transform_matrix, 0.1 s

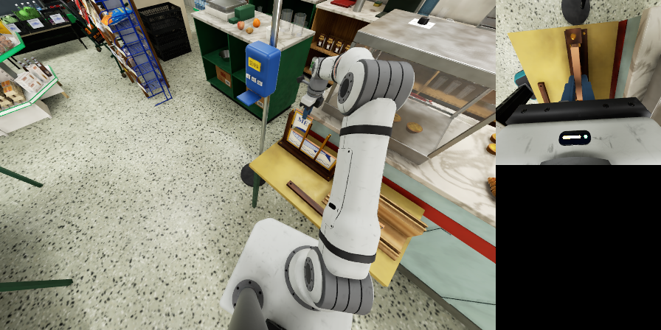R 682 213 260, 1 0 -100, 94 -34 1, 12. Base. Camera -15 181 812, 48 24 -84, 45 -89 0
matrix: 0.343 0.939 0.008 0.682 0.939 -0.343 -0.001 0.213 0.002 0.008 -1.000 0.260; gripper: 0.012
base: 0.000 0.000 0.000

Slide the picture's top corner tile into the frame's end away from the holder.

matrix: 0.343 0.939 0.013 0.683 0.939 -0.343 -0.001 0.213 0.003 0.012 -1.000 0.236; gripper: 0.000
